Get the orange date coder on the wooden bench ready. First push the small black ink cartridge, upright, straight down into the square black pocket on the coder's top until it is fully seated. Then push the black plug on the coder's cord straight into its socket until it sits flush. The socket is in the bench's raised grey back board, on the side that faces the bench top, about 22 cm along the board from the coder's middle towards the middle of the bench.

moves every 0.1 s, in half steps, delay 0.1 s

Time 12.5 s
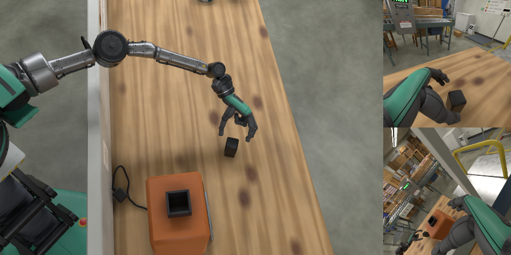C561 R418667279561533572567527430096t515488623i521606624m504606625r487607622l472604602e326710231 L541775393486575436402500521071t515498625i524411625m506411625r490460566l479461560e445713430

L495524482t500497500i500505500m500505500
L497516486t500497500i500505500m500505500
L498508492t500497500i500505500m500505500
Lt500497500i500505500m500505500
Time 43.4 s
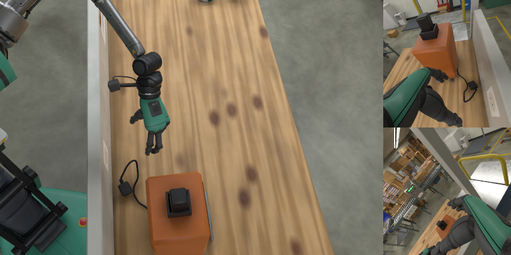C561 R419635279561533572566527430096t515488623i521606624m504606625r487607622l472604602e322677233 L469742376466594495448485584092t515507625i524400626m507400625r490460566l479461560e420658452

L498498500496498504500t500493500i500507500m500508500
L496498500488498507500t500489500i500511500m500512500
L498500500480494509500t500489500i500511500m500512500
L500502498472490509500t499491500i500504500m500505500
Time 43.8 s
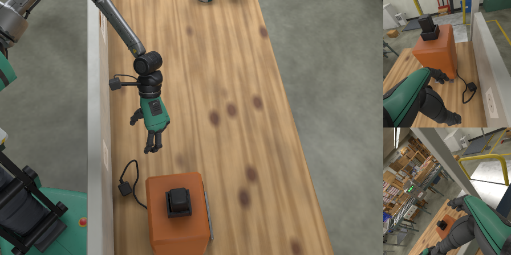C561 R419635279561533572567527430096t515488623i521606624m504606625r487607622l472604602e322676233 L469742375464593493448486584081t516502625i524405626m507405625r490460566l479461560e420658453

L504510498472484505500t499497500i500504500m500504500
L506520498474478501500t500501500i500499500m500501500
L504534496482472495500t500497500i500502500m500503500l500500499
L502544496490468492500t500501500i500501500m500501500l501500500
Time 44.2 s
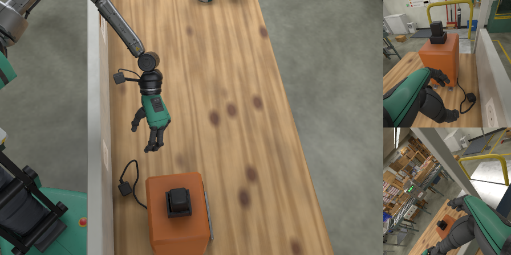C561 R419635279561533572567527430096t515488623i521606624m504606625r487607622l472604602e322676233 L469744374462587469439502579064t515493625i524413626m507414625r490460566l479461560e418661455

L496548496498466488500t500498500i500501500m500502500l501500500
L490548492505466486500t501490499i499505499m500506499r500500498l500500499
L485540487507468486500t500500499i500500499m500501500r500500501l499500500
L485530483507468484500t500501500i500501500m500498500
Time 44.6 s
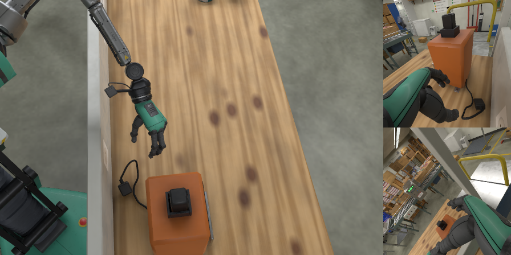C561 R419635279561533572567527430096t515488623i521606624m504606625r487607622l472604602e322676233 L469754372478589459422510562058t515489625i524415625m507417625r490460565l479461559e416663456

L489518480507468484500i500499500l500500501
L491508478507468484500
L495500478507468486500
L499494478506466488500
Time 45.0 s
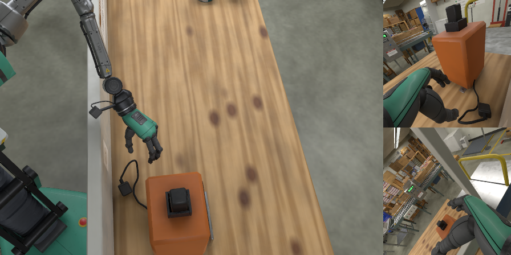C561 R419635279561533572567527430096t515488623i521606624m504606625r487607622l472604602e322676233 L468759369496591460412516545059t515490625i524416625m507416625r490460566l478461560e417665456

L503492480506466494500
L505494484508466498500
L504500488510468504500
L504508492510468508500
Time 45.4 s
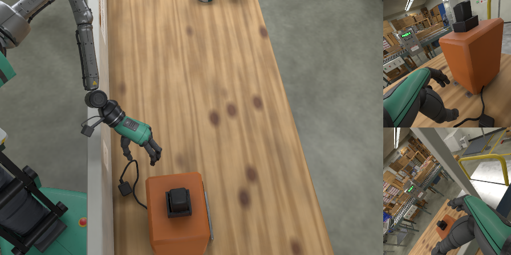C561 R419635279561533572567527430096t515488623i521606624m504606625r487607622l472604602e322676233 L468758364512593466404520520060t515490625i523416625m507416625r490460566l478461560e421670454

L502514492511470514500
L500518492511472518500
L496520492513474521500
L494520492515476523500
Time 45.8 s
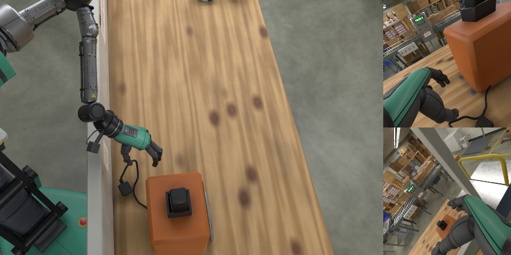C561 R419635279561533571566527430096t515488623i521606624m504606625r487607622l472604602e322676233 L468761363509597476400509498060t515490625i523416625m507416625r490460566l478461560e427678449

L492518492515478525500
L490518490515480525500
L488514490515480523500
L489510488517478523500
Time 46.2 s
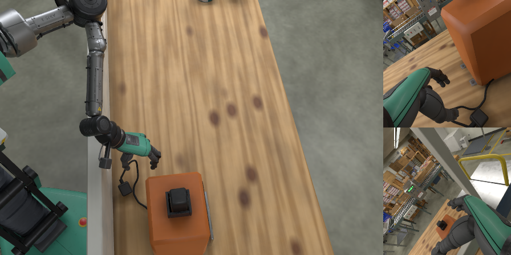C561 R419635279561533571566527430096t515488623i521606624m504606625r487607622l472604602e322676233 L466765361495599487402493481060t515490625i523416625m507416625r490460566l478461560e433686443

L489506488517478521500
L491500488517478519500
L492494490519476517500
L494490490521476515500
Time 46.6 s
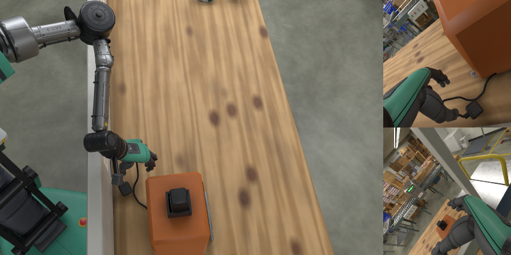C561 R419635279561533571566527430096t515488623i521606624m504606625r487607622l472604602e322676233 L463767359481598497409481464060t515490625i523416625m507416625r490460566l478461560e438693434

L496488492517480513500
L498488494512486506500
L498492498508492502500
hold
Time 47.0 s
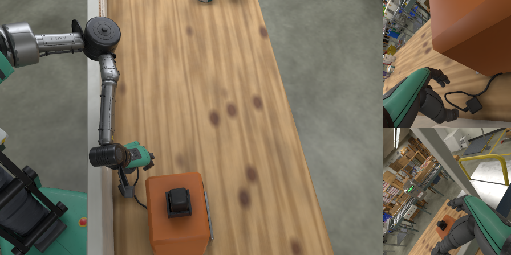C561 R419635279561533572566527430096t515488623i521606624m504606625r487607622l472604602e322676233 L462764357472596506417479448060t515490625i523416625m507416625r490460566l478461560e441698425

hold
hold
L498504498504500502500
L496508494510500506500
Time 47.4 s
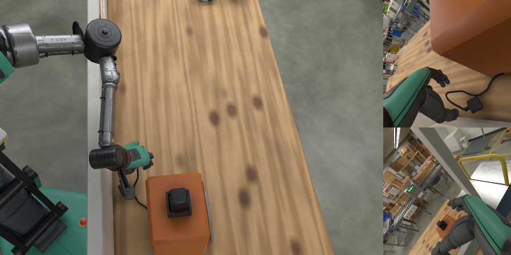C561 R419635279561533572567527430096t515488623i521606624m504606625r487607622l472604602e322676233 L462764357471596507418479446060t515490625i523416625m507416625r490460566l478461560e442698424

L496514490514500511500
L495518488517498513500
L493522488521498515500e512516448
L491524486523500515500e514508443
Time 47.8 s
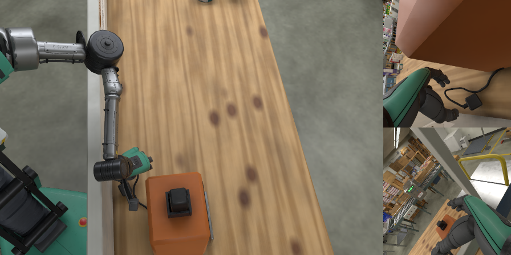C561 R419635279561533571566527430096t515488623i521606624m504606625r487607622l472604602e322676233 L460767356465592516420479444060t515490625i523416625m507416625r490460566l478461560e443702418

L491522486523500515500e514502441
L491522488523498515500e513498438
L491524488523498515500e511496436
L491524488523498515500e509492434
